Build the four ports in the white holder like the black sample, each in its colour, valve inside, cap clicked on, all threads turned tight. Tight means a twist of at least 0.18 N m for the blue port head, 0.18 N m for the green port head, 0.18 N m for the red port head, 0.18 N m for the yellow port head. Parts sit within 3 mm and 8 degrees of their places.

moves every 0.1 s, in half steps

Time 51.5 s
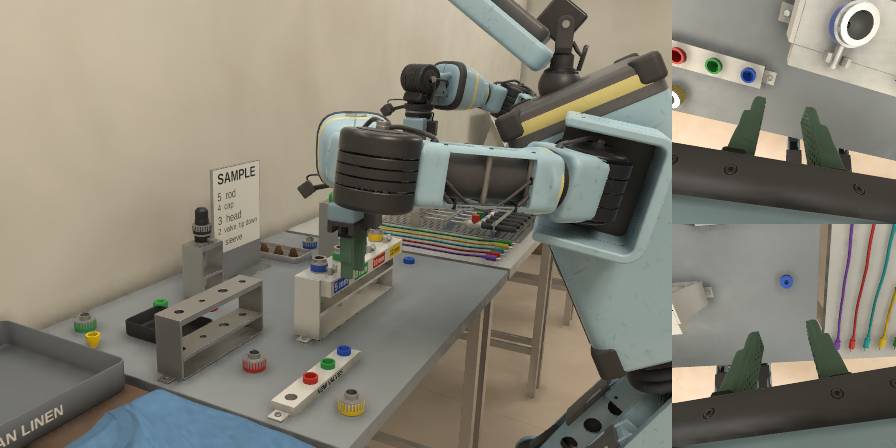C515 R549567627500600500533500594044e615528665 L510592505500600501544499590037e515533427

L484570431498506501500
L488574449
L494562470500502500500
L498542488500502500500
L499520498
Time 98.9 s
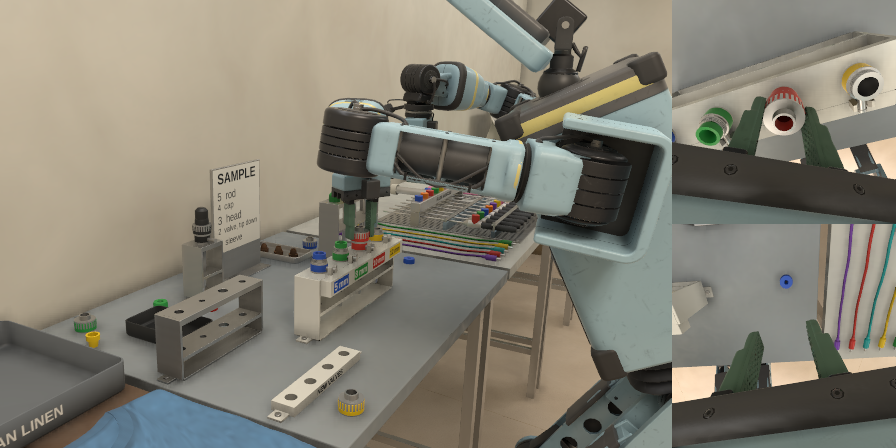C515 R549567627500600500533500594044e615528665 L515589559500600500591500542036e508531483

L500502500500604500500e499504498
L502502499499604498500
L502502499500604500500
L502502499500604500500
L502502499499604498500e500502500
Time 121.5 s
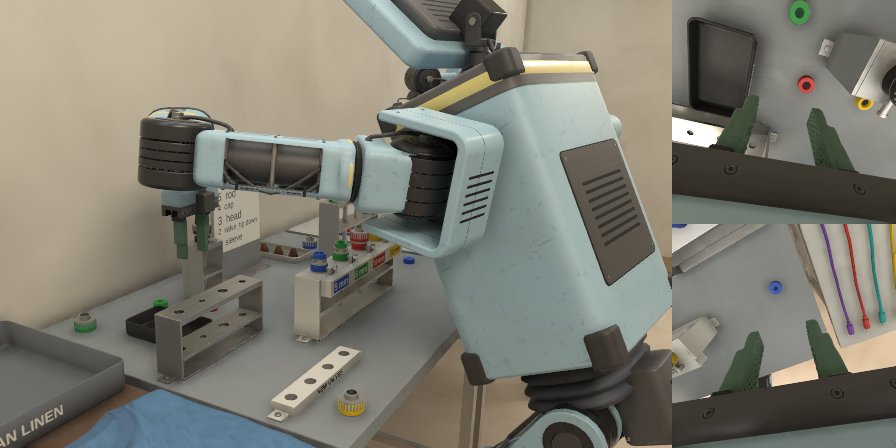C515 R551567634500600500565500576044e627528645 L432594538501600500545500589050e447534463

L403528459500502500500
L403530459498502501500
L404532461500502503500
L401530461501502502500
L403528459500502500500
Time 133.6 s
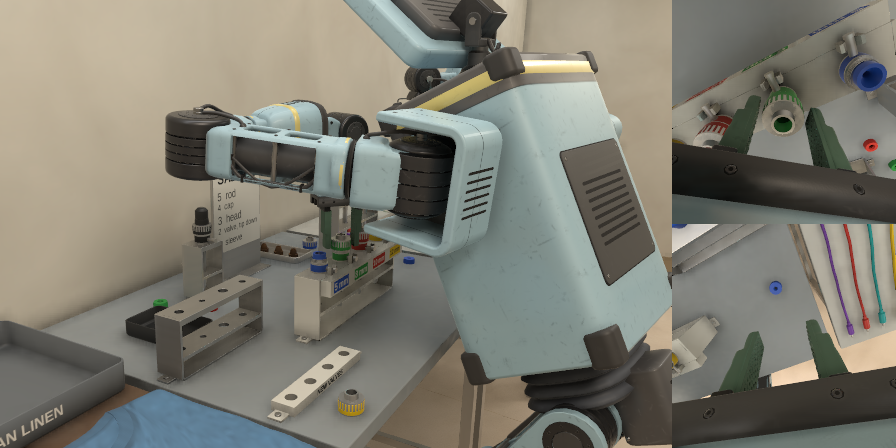C515 R551567634500600500565500576044e627528645 L505589541500600500412500453047e449534488

L500500500500390500500e503486500
L498498501501390502500
L500500500500390500500
L500502500500390500500
L500500500498390501500e501486502
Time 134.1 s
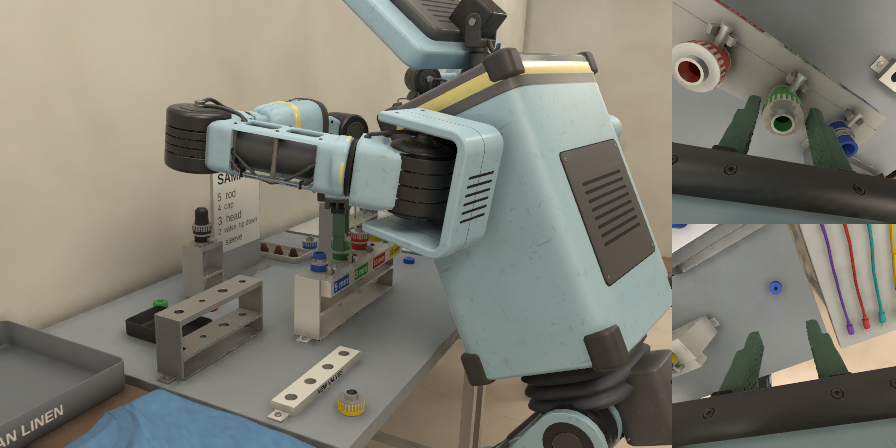C515 R551567634500600500565500576044e627528645 L505589541500600500494500400047e450531488

L500500500498388501500
L500500500500388500500
L500500500500390500500e502488499
L500500500500390500500
L500500500501390502500
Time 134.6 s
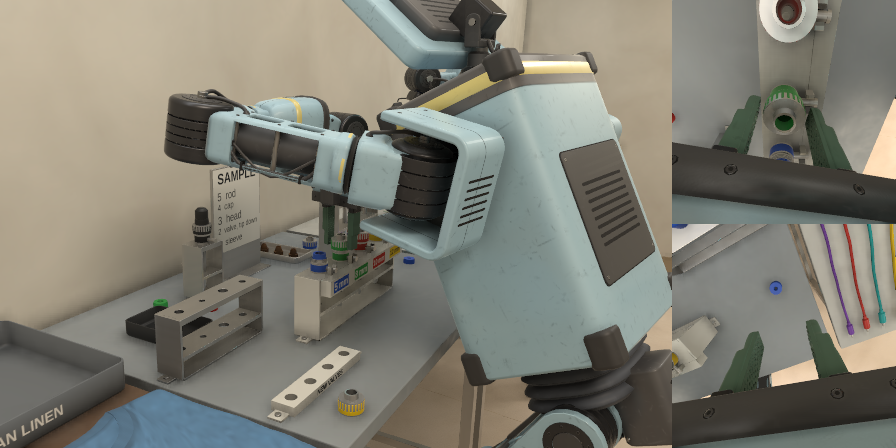C515 R551567634500600500565500576044e627528645 L505589541500600500583500444047e450528488

L500500500501390502500e503486500
L500498500500390500500
L500498500500390500500
L500500500500390500500e503488500
L500500500500390500500
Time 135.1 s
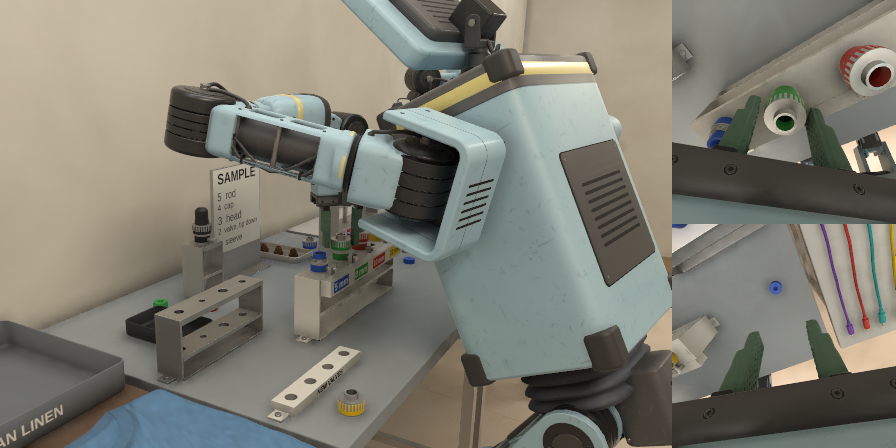C515 R551567634500600500565500576044e627528645 L505589541500600500591500541047e451525488

L500500500500388500500
L500502500500390500500e504482499
L500500500501390502500
L500498500501388502500
L500498500500388500500
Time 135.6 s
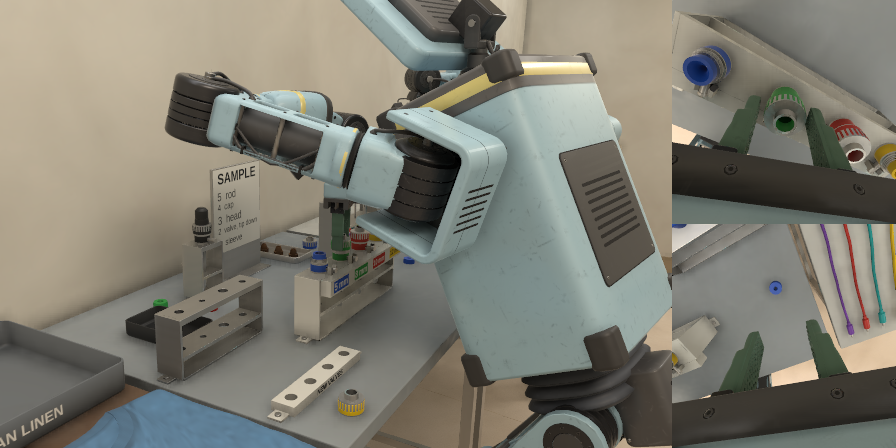C515 R551567634500600500565500576044e627528645 L505589541500600500511500599047e452521488

L500500500500396500500
L500500500500436500500
L500500500500476500500
hold
L500500500500500500483
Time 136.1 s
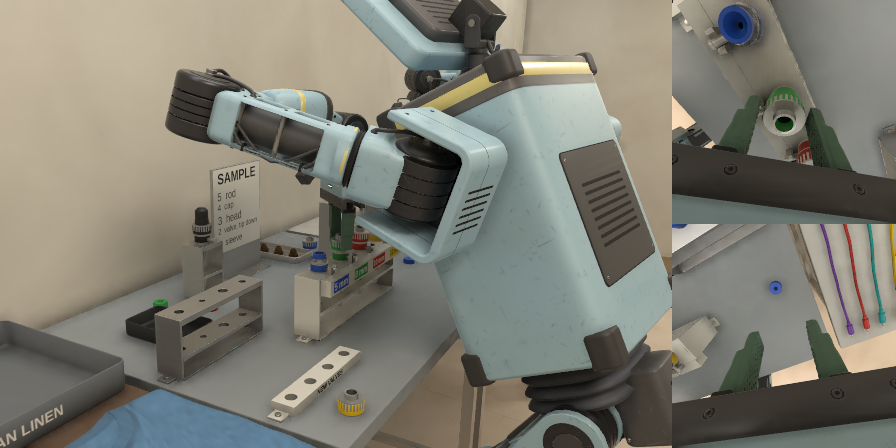C515 R551567634500600500565500576044e627528645 L505589541500600500462500593047e452520488

hold
hold
hold
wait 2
L500500500500546500490e500498500
L500500500500592500500
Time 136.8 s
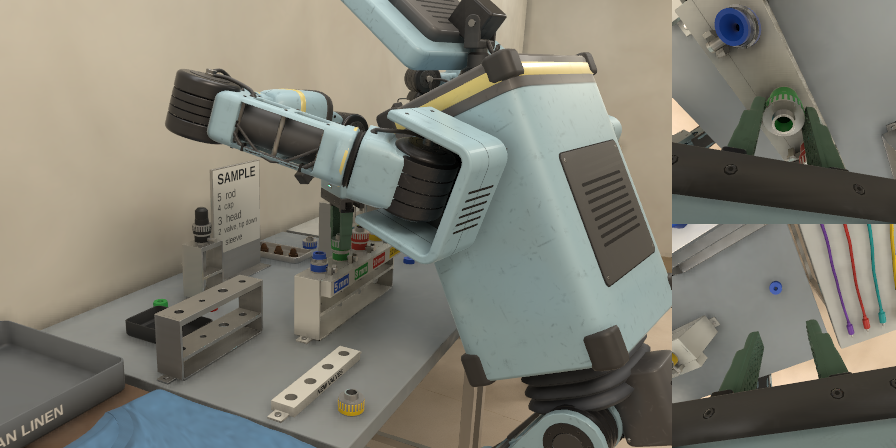C515 R551567634500600500565500576044e627528645 L505589541500600500474500597037e452520488

L500500500500610500500
L500500500499610498500
L500500500499612498500e498510501
L502500499499612498500
L502500499500610500500
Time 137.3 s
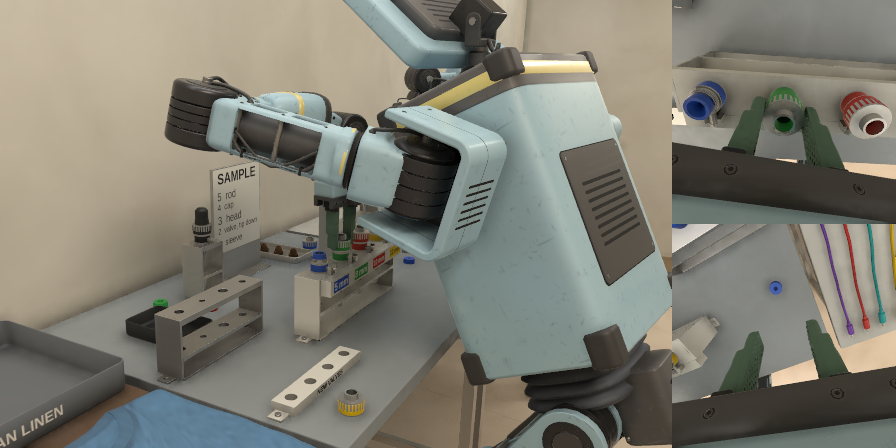C515 R551567634500600500565500576044e627528645 L505589542500600500570500572037e451523488

L502500499499610498500
L500500497499612498500e497508500
L502500499499612498500
L502500499500610500500
L499500498500610500500
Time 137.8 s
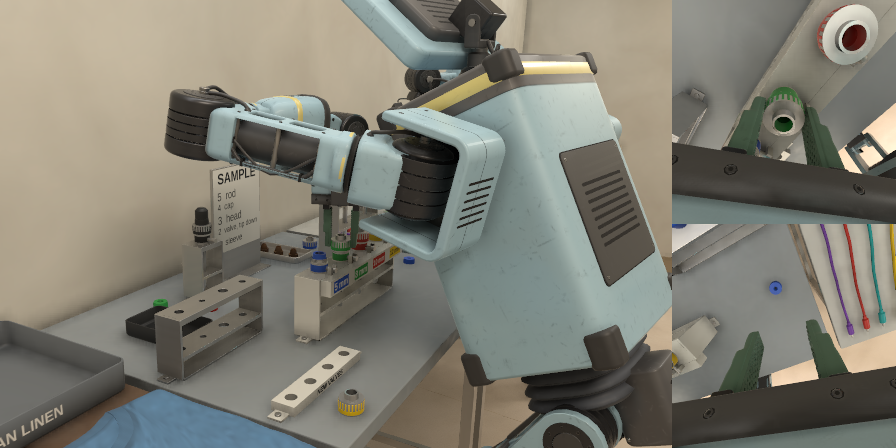C515 R551567634500600500565500576044e627528645 L505589542500600500597500478037e450527488

L499500498499610498500e500506500
L500500500497610500500
L502500499498612501500
L502500499500610500500
L499500498500610500500e499508498
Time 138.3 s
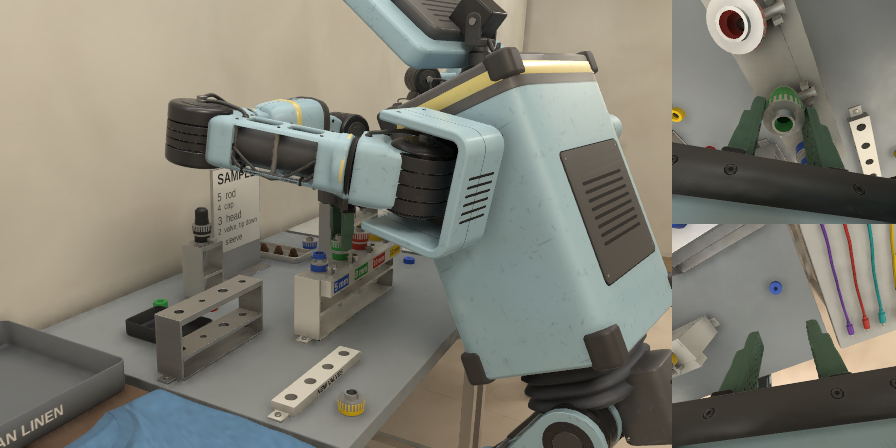C515 R551567634500600500565500576044e627528645 L505589542500600500532500405037e450530488

L499500498499612498500
L500500500499612498500
L500500500500610500500e500510503
L500500500500610500500
L500500500500610500500e500504500
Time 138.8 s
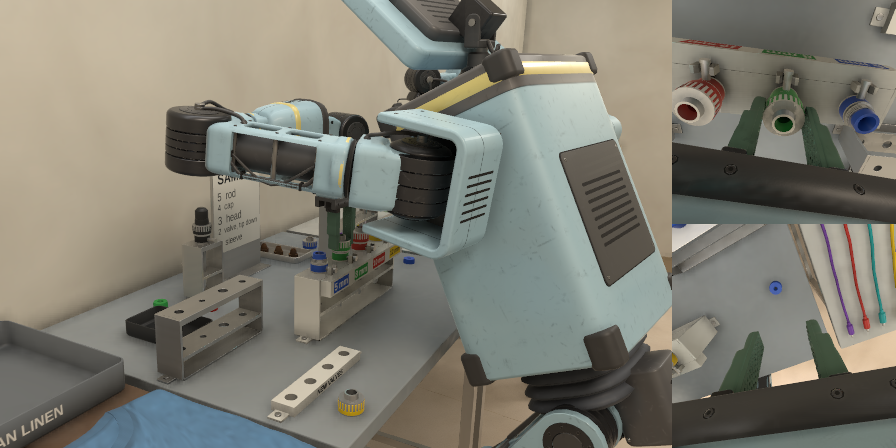C515 R551567634500600500565500576044e627528645 L505589541500600500435500424037e450533488

L500500500500612500500
L500502500500610500500
L499502498499610498500
L500500500499610498500e498508501
L500500500500610500500
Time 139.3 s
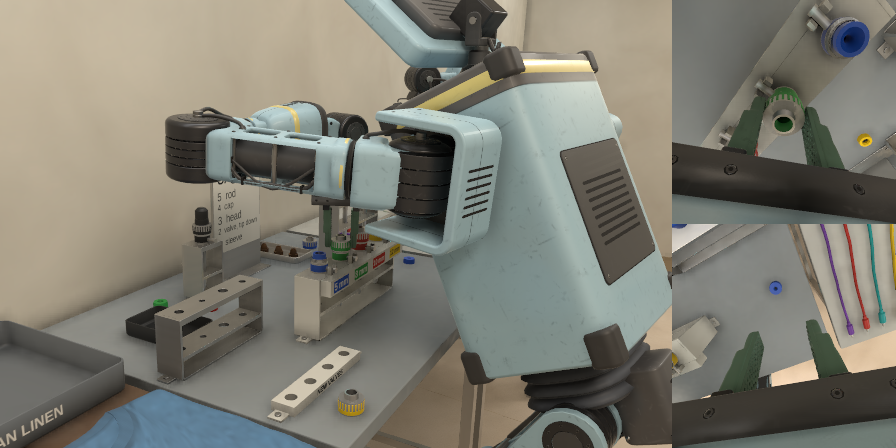C515 R551567634500600500564500576044e627528645 L505589542500600500401500517037e449535488

L502500499500604500510
L500500500500566500500e500500500
L500500500500524500500
hold
hold
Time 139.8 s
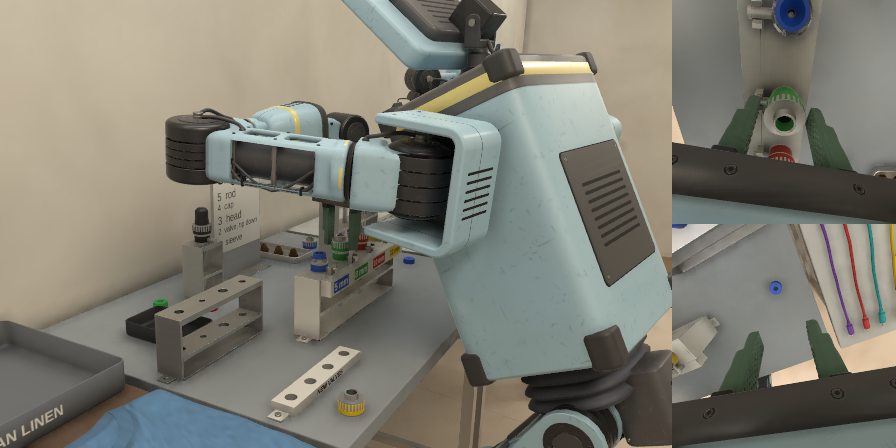C515 R551567634500600500565500576044e627528645 L505589541500600500421500562047e449536489

hold
L500500500500454500500
L500500500500408500500
L500500500500392500500e500488497
L500500500500390500500
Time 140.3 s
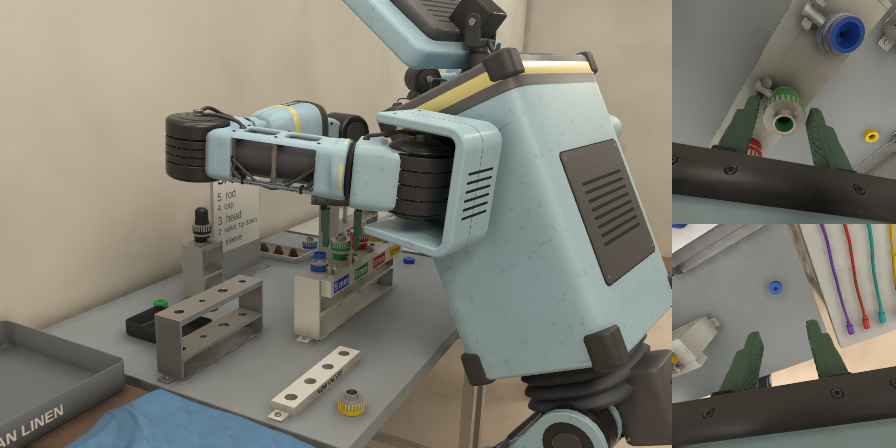C515 R551567634500600500565500576044e627528645 L505589541500600500400500503047e449535488

L500500500500388500500
L500502500500390500500
L500500500500390500500e502486499
L500500500500388503500
L500500500500390503500
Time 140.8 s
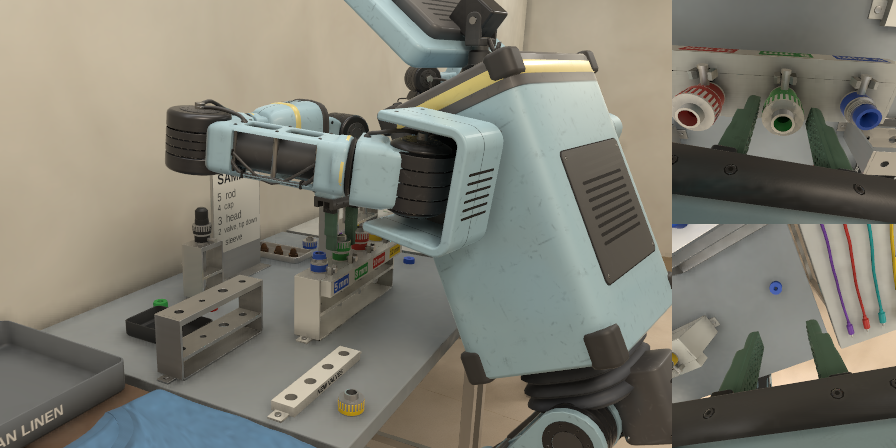C515 R551567634500600500565500576044e627528645 L505589541500600500446500416047e450532488

L500500500500390500500
L500498500500390500500e499486496
L500498500500388500500
L500500500501388502500
L500502500500390500500e500488497
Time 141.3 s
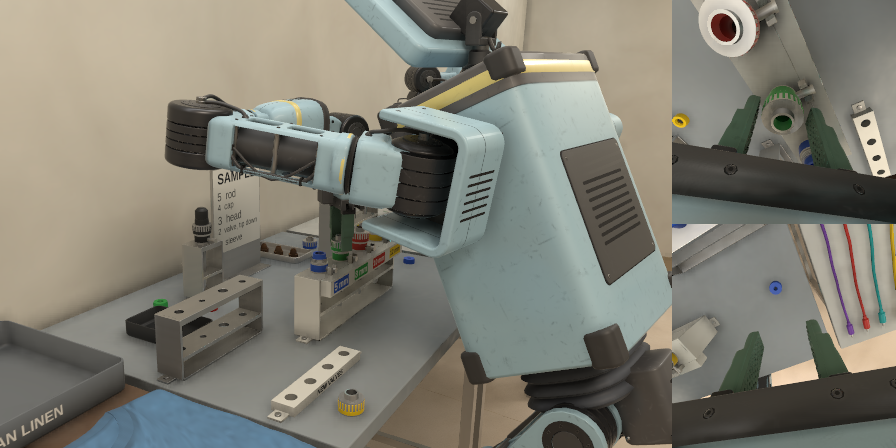C515 R551567634500600500565500576044e627528645 L505589541500600500544500410047e450530488

L500500500500390500500
L498500501500390500500
L500500500500390500500
L500500500500390500500e503486500
L500500500500390500500
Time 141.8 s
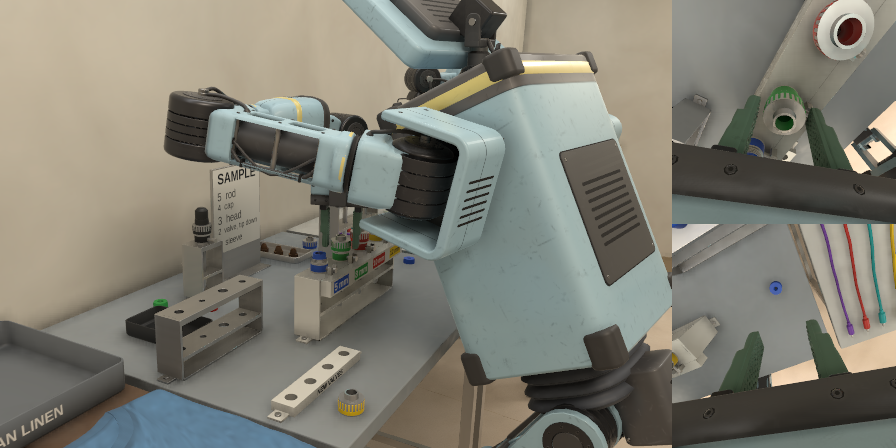C515 R551567634500600500565500576044e627528645 L505589541500600500600500491047e450527488

L500500500498388501500
L500498500500390503500
L500500500501390502500e503486500
L500500500500390500500
L500500500500388500500e502482496
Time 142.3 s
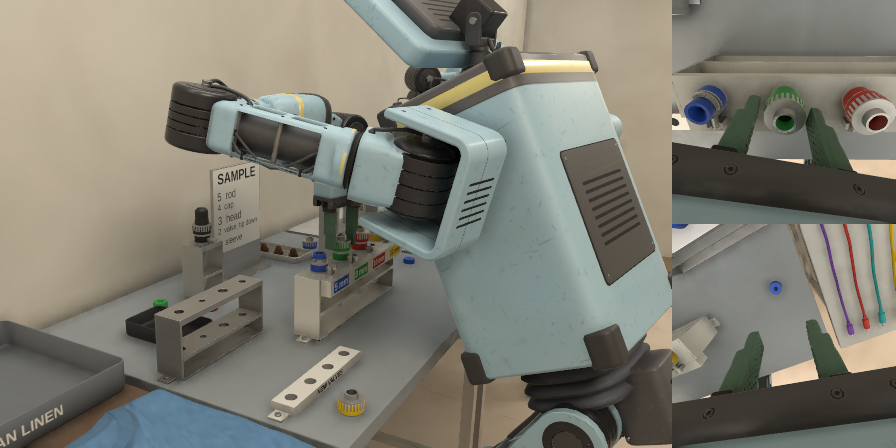C515 R551567634500600500565500576044e627528645 L505589541500600499559500581047e451524488

L500500500500390500500
L500498500501388502500
L500498500501388502500
L500502500500398500500
L500500500500436500500e502488499
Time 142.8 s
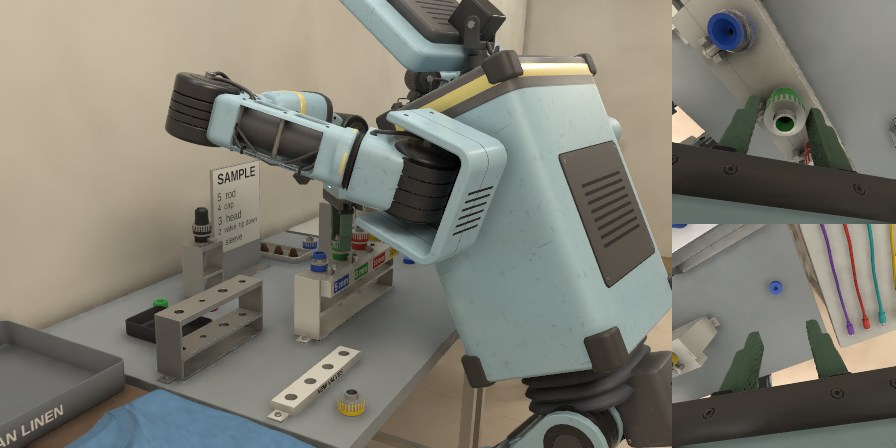C515 R551567634500600500565500576044e627529645 L505589541500600500467500594047e452521488

L500500500500476500500
hold
L500502500500500500482
hold
hold
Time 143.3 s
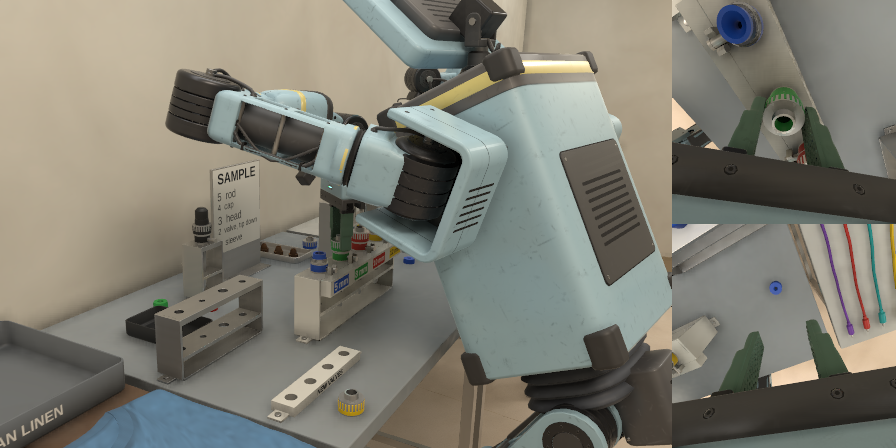C515 R551567634500600500565500576044e627528645 L505589541500600500462500593037e452520488

hold
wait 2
L500500500500542500490
L500500500500586500500
L500500500499602498500e496510498
L499500498499602498500
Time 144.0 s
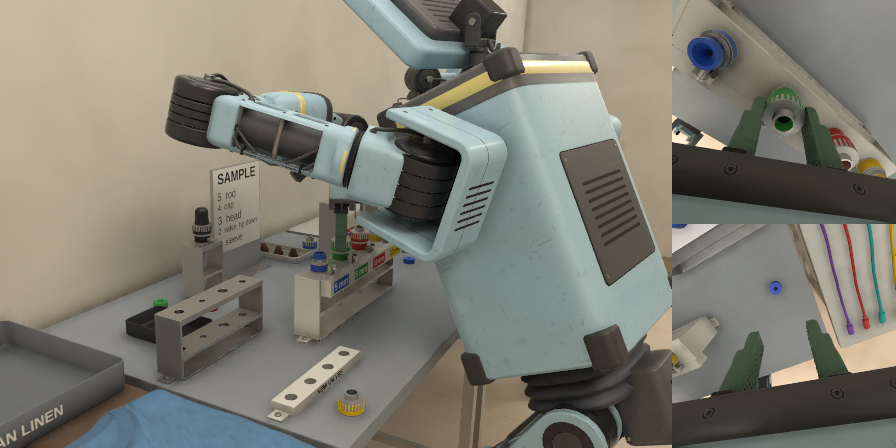C515 R551567634500600500565500576044e627528645 L505589542500600500511500599037e452522488

L500500497500604500500
L502500499500604500500
L500500500499602498500e498510501
L500500500499602498500
L500500500500604500500
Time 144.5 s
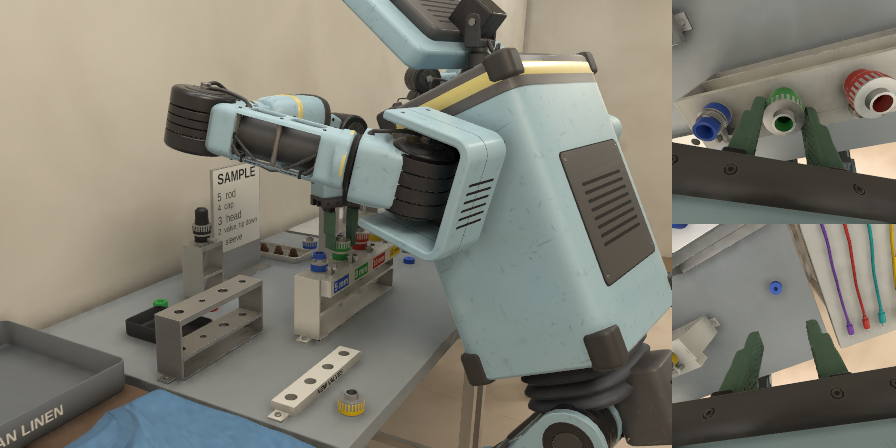C515 R551567634500600500565500576044e627528645 L505589542500600500588500548037e451525488

L502500499500604500500e498508501
L502500499500602500500
L500500500497602500500
L499500498497602500500e498508501
L499500498500604500500
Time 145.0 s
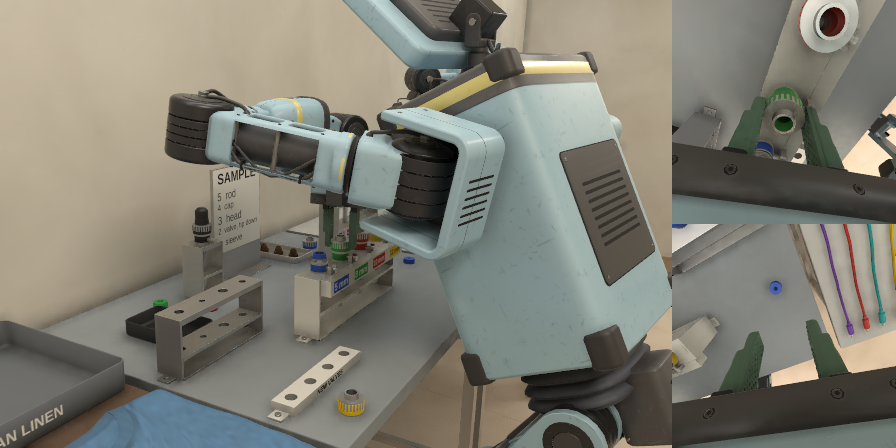C515 R551567634500600500565500576044e627528645 L505589542500600500590500456037e450528488

L502500499500604500500
L502500499500604500500
L500500500499602498500e499504498
L499500498499602498500
L500500500500602500500
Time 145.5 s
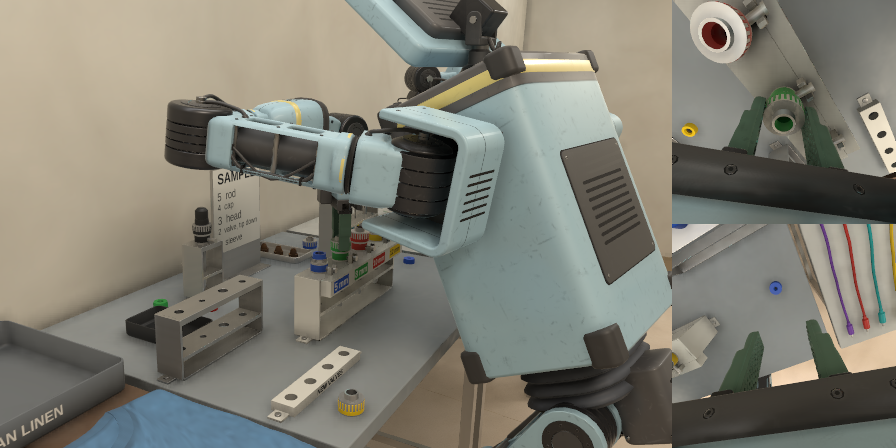C515 R551567634500600500565500576044e627527645 L505589541500600500515500401037e450530488

L500502500500600500500
L500500500500584500500
L499500498500562500500
L500500500500542500500e500494500
L500500500498530501500
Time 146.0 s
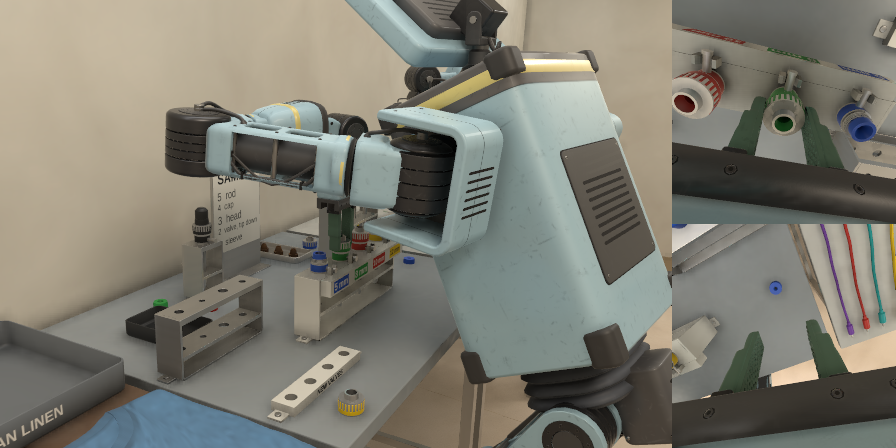C515 R551567634500600500564500576044e627528645 L505589541500600500450500414037e450532488

L500500500498526501500
L500500500500524500500
L500500500500524500500
L499500498500524500500
L500500500500524500500
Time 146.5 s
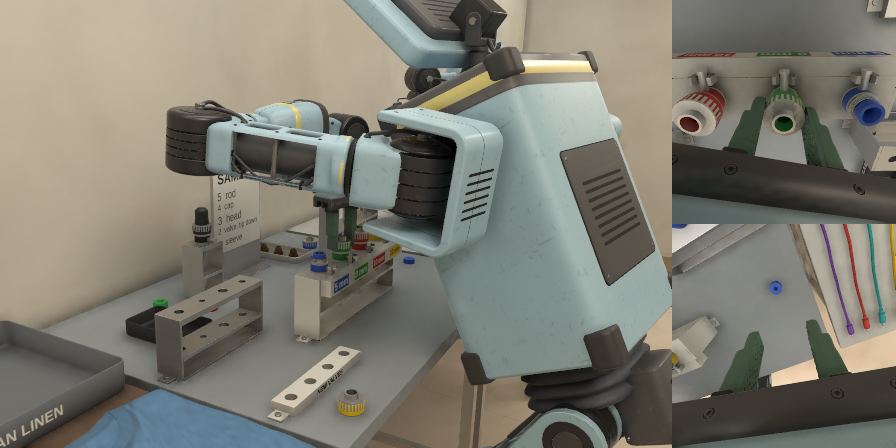C515 R551567634500600500565500576044e627528645 L505589541500600500431500428037e450532488

L500500500500522500500
L500500500500524500500
L500500500499524498500
L499500498499524498500
L499500498500524500500
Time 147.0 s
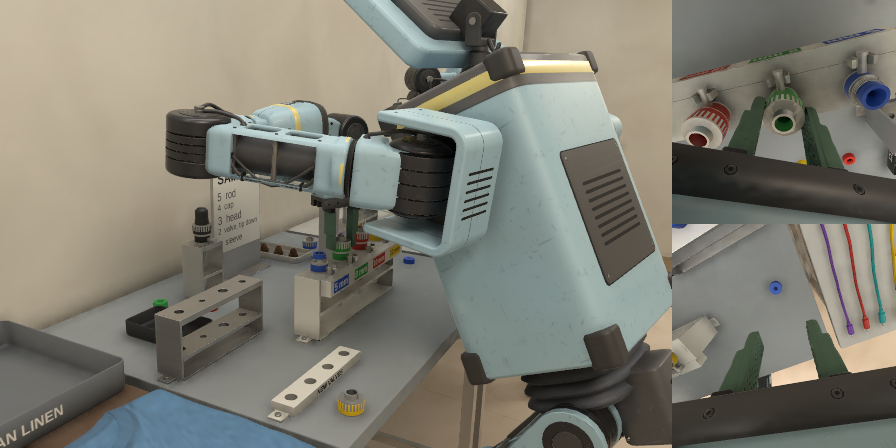C515 R551567634500600500565500576044e627528645 L505589542501600500417501445037e450534488

L499500498498524501500
L499500498498524501500
L499500498500518500500
L499500498500512500500
L500500500500498500500
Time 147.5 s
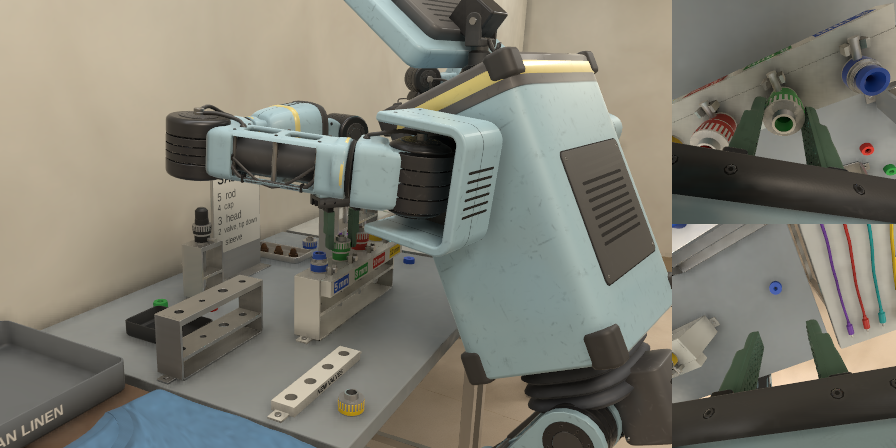C515 R551567634500600500565500576044e627528645 L505589542500600500409500459036e450534488

hold
hold
hold
hold
L500500500500514500500
L500500500500526500500
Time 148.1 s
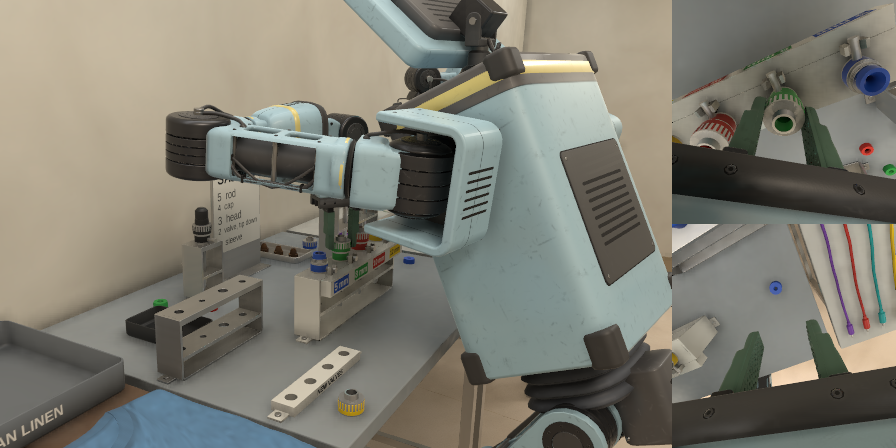C515 R551567634500600500565500576044e627528645 L505589542500600500408500460036e450534488

L500500500500522500500
hold
hold
L500500500500504500511
hold
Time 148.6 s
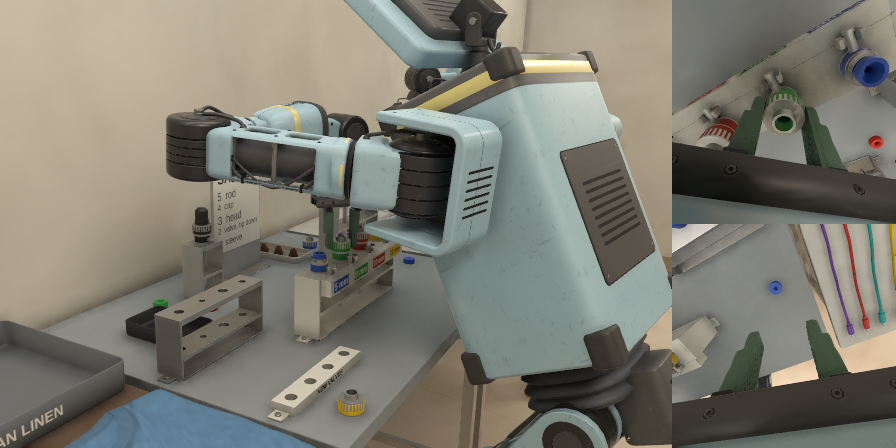C515 R551567634500600500565500576044e627528645 L505589542500600500405500467043e450535489

hold
hold
hold
hold
L500486500
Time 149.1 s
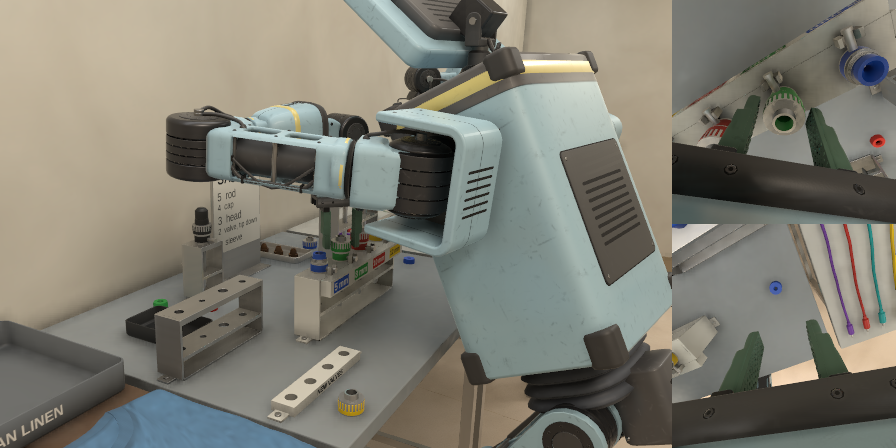C515 R551567634500600500565500576044e627528645 L505589542500600500405500469047e450535489

L499472498
L494458500500492500500
L483454501500480500495
L453466503500458500500
L421484506500438500500e490488445
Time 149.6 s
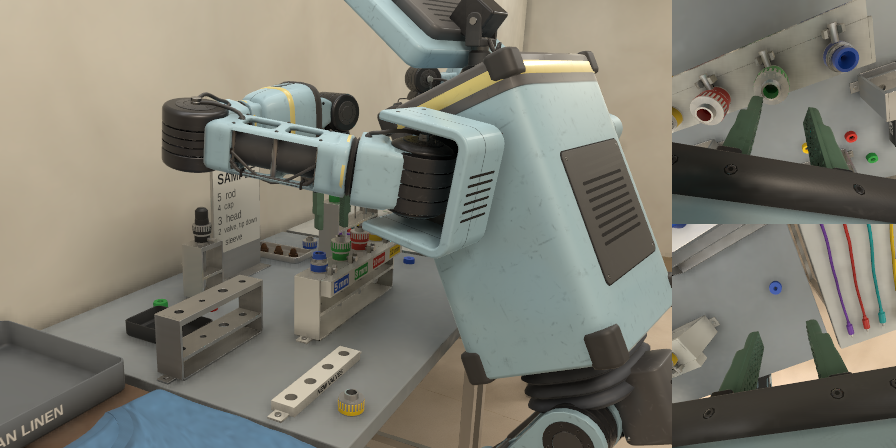C515 R551567634500600500565500576044e627528645 L498580542500600500414500448042e449530485

L404500508500426500500
L397508509500422500500
L396516507500422500500
L396516507500422503500
L399518507500420503500e498504473
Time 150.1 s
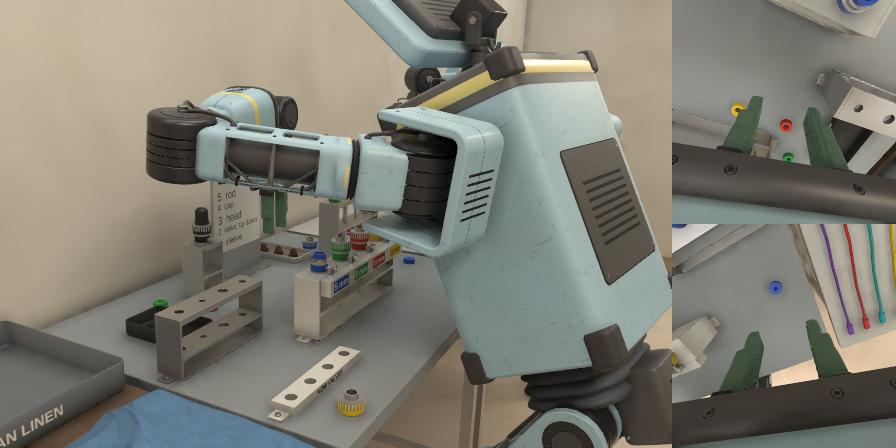C515 R551567634500600500565500576044e627528645 L471582544500600500471500404042e447532472

L397518509500420503500e499502480
L397518509501422502500e499506490
L397518509501422502500e499510496
L397520509501420502500e498512501
L397520509500420500500e499508511
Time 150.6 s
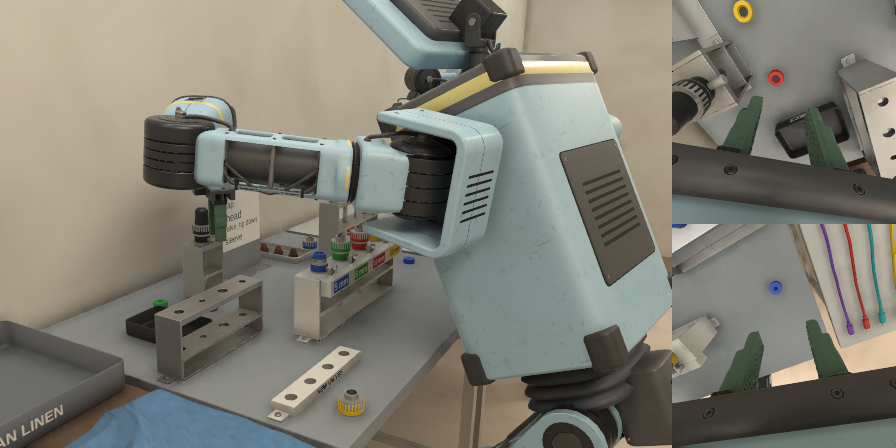C515 R551567634500600500565500576044e627528645 L443588546500600500544500410042e447534469

L401524507498422501500
L403532509500420503500
L410550508500420503500
L421562506501422502500
L441574505501426502500e502530530
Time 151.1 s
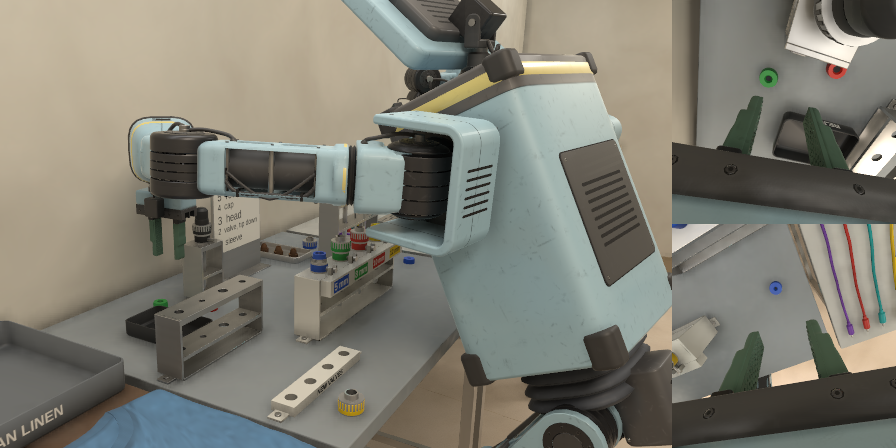C515 R551567634500600500565500576044e627528645 L419600548500600500593500464042e447539476

L461580504501432502500e502530527
L480564504501450502500
L494544502500468503500
L500518503500484503500
L501504502500496500500
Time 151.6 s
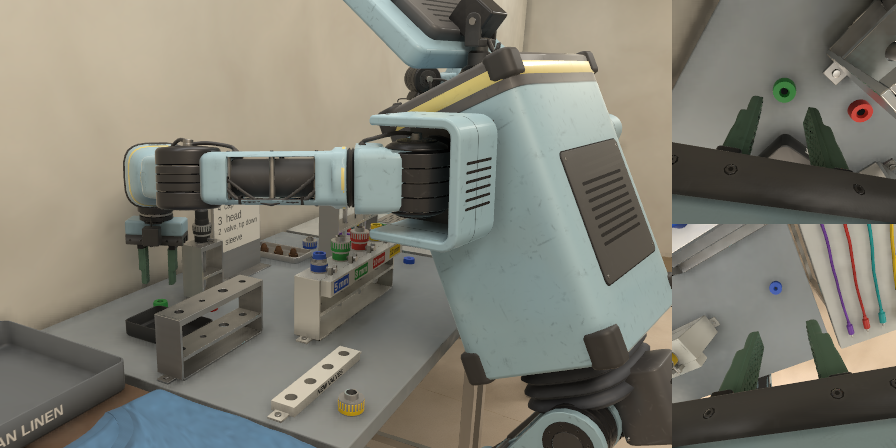C515 R551567634500600500565500576044e627528645 L415612549499600500600501498042e448545480

L500500500
hold
L500502500
L500510500
L501524502
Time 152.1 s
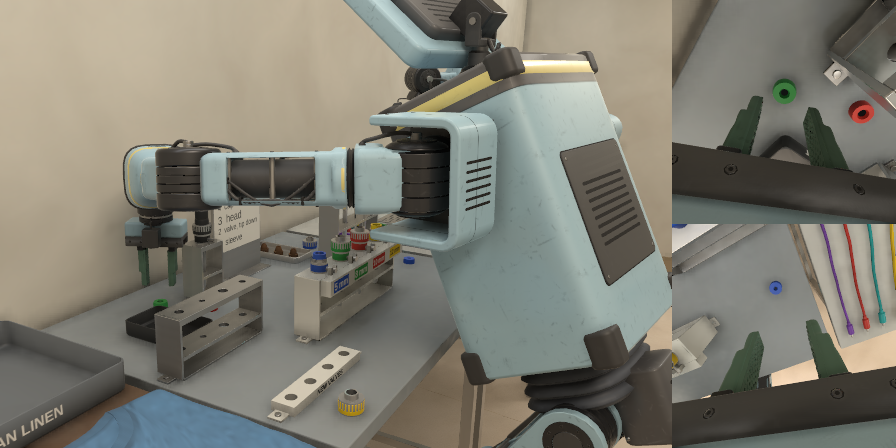C515 R551567634500600500565500576044e627528645 L415614549500600500600500498042e448546480

L500542503
L500552503
L500546503
L500532500
L500516500
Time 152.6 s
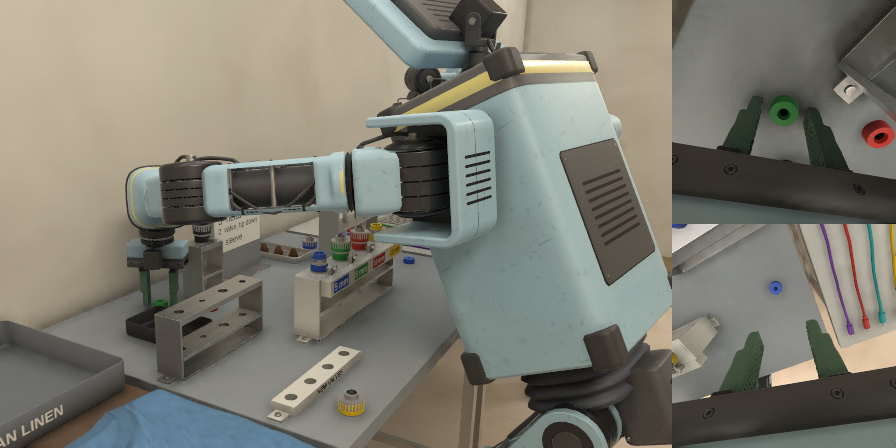C515 R551567634500600500565500576044e627528645 L415625549500600500600500498042e449551482

L500504500
hold
L500500500500500500481
L500500500
hold
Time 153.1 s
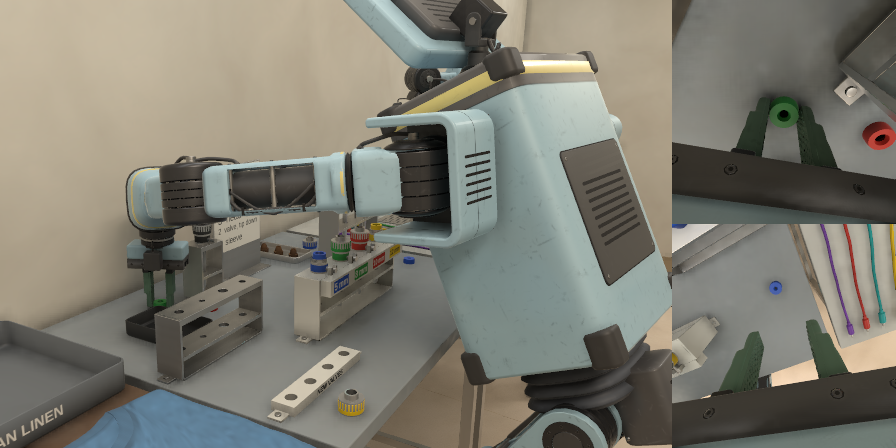C515 R551567634500600500565500576044e627528645 L415625549500600500600500497028e449552482

hold
hold
L500500500500500500494
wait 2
L500486500
L500468500
L500440500500494500500e495466491
L502420499500488500500e495456488
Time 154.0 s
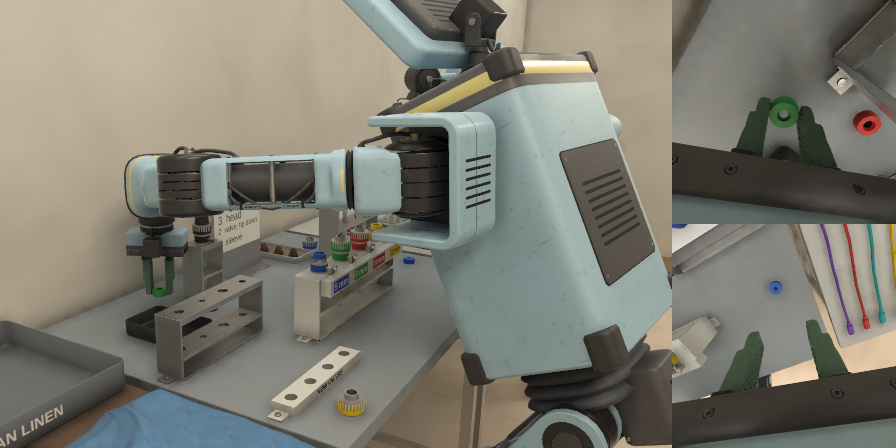C515 R551567634500600500565500576044e627528645 L415615549500600500600500500028e448548481

L504402499500484500500e495452488
L507398499500482500500e496452493
L513398500500482500500e500452487
L520396502500482500500
L533404498499482498500
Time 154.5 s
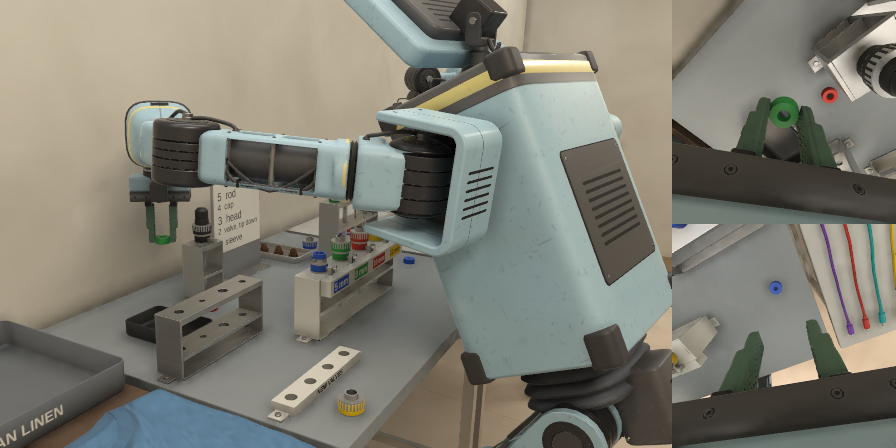C515 R551567634500600500565500576044e627528645 L419588549499600500599501517028e447535478

L549416495499482498500
L567442493500482500500
L583466493500482500500e501476473
L596478492499482498500
L603480491500482497500
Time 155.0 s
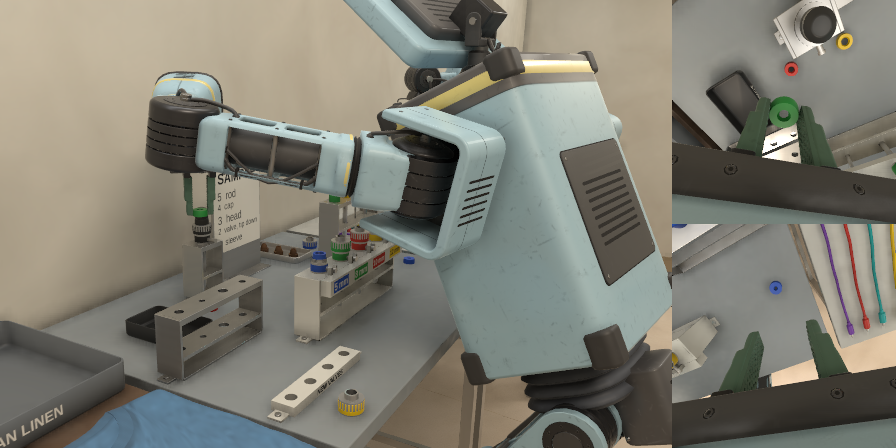C515 R551567634500600500565500576044e627528645 L440575547499600500594501533028e448528472

L603480491500482497500
L603480491500482500500
L604480493500482500500e504478499
L604480493500480497500e505476506
L604480493500480497500e506478516
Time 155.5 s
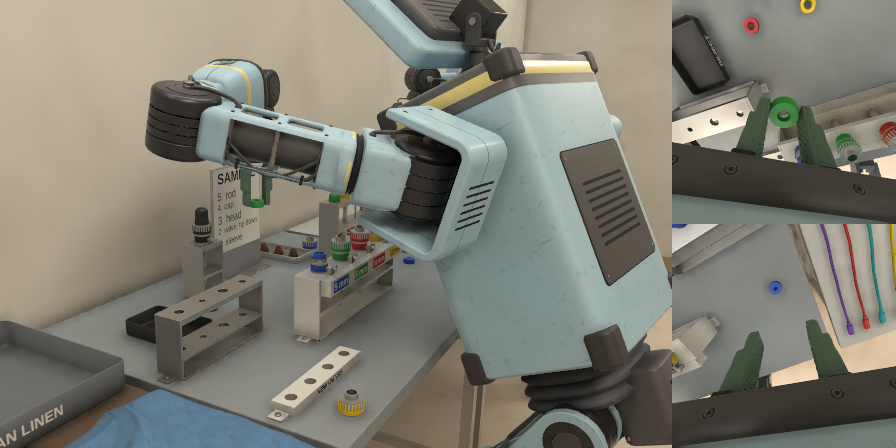C515 R551567634500600500565500576044e627528645 L467570545499600500587500550028e449523470

L604482493499482498500e507476523
L603478491500482500500e509470526
L603480491499482498500e510472533
L604482493500480497500e515466540
L600486494502480499500
